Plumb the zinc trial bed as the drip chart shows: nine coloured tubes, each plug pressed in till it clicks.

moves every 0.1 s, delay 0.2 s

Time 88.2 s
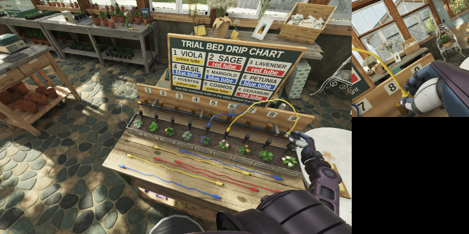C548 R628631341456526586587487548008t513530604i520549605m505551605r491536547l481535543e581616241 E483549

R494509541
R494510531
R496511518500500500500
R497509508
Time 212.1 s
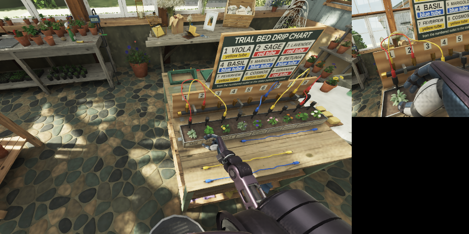C548 R534643336430555545542480589023t513522604i520557605m505557605r492533556l482533550e569621230 E483549

hold
R499501502
hold
hold
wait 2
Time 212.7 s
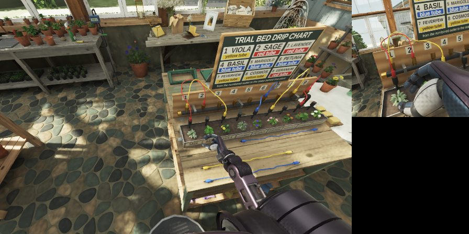C548 R534643336430555545542480589023t513522604i520557605m505557605r492533556l482533550e569621231 E483549

B497494504
B491484510
B485473518
R504500499500500500500 B480463524
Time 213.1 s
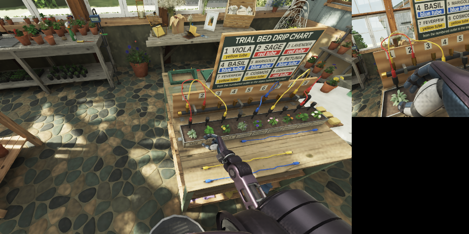C548 R535643336430556545542480589023t513522604i520557605m505557605r492533556l482533550e570621230 E483549

B475454530
B472448534
R500500500 B470444537
B469441538
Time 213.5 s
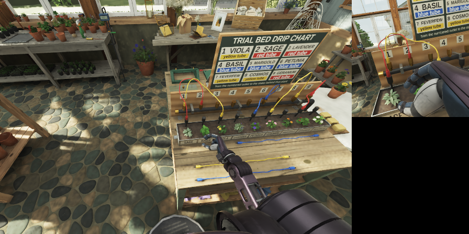C548 R535643336430556545542480589023t513522604i520557605m505557605r492533556l482533550e567621230 E483549

B470442538
B472446536
B474452532
B478459527
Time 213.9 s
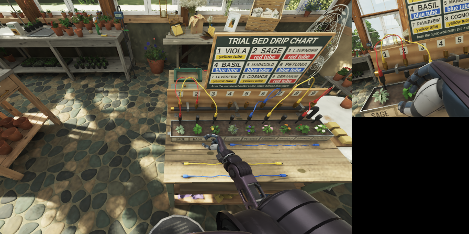C548 R534643336430555545542480589023t513522604i520557605m505557605r492533556l482533550e566621231 E483549

B483469520
B489479513
B495491506
hold
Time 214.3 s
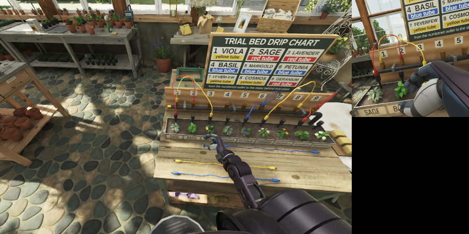C548 R533643336430555545542480589023t513522604i520557605m505557605r492533556l482533550e567622231 E483549

hold
hold
hold
hold
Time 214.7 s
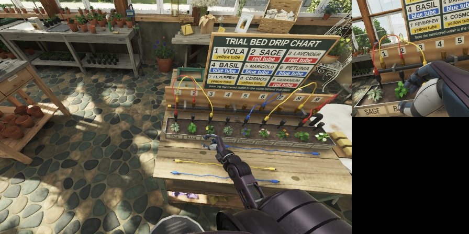C548 R534643336430556545542480589023t513522604i520557605m505557605r492533556l482533550e569622230 E483549

hold
hold
hold
hold
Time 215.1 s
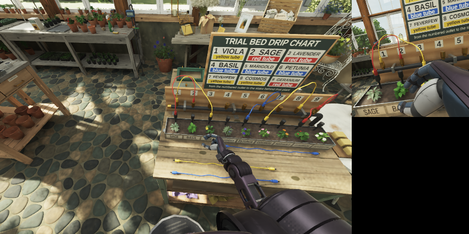C548 R534643336430556545542480589023t513522604i520557605m505557605r492533556l482533550e569621231 E483549

hold
R504500501499499498500t500495500i500505500m500505500
R509500502497499495500t500483500i500517500m500517500
R518501503495498490500t500473500i500527500m500526500
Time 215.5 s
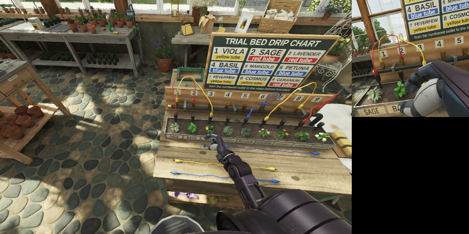C548 R534643336430556545542480589023t513522604i520557605m505557605r492533556l482533550e569621231 E483549

R524501504493497487500t500476499i500524499m500526500
R529502504492496485500t500483498
R530503505491496484500i500505498
R531505505491496484500
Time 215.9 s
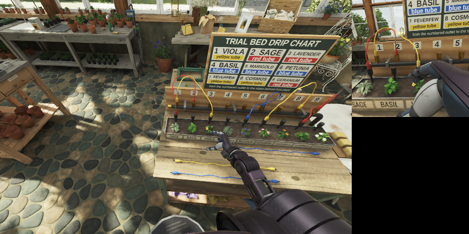C548 R543644337437568538536482592079t513495604i520586605m505586606r492533556l482533550e575619233 E483549

R531505506491496484500
R531507505491496483500
R531508505491496483500
R530510505491496484500
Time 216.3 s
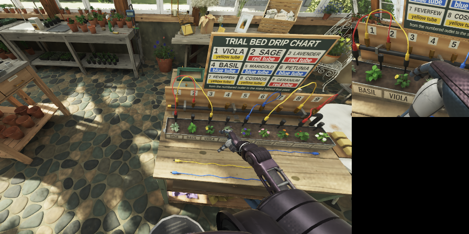C548 R556647339452584526527486595081t513489603i520589604m505590605r492533556l482533550e586612239 E483549

R530512506491496484500
R530517505491497483500
R530520505492497484500
R525524504493497486500
